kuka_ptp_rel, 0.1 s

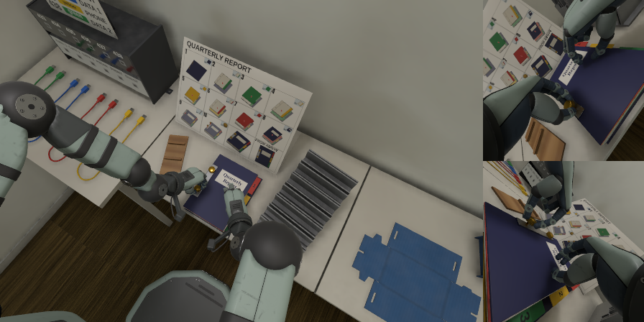R joints 88 -10 0 89 -46 52 -52, 497 11 44, 35 29 -89, 69 56 45, 16, tips 13 26 103, 20 55 106, 5 55 105, -8 33 56. L joints 99 18 30 107 14 38 -32, 472 112 51, -1 0 -100, -96 27 1, 13, tips 13 -25 104, 20 -49 105, 5 -52 105, -9 -37 47. Torso joints 784. Base. Camera 307 -150 841, 36 22 -91, 48 -88 -2

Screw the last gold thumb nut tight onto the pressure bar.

R: GRIP(41.7)
L: PTP_REL {A1 0.13, A2 0.05, A3 0.01, A4 0.15, A5 0.06, A6 0.01, A7 0.04}
L: GRIP(0.0)
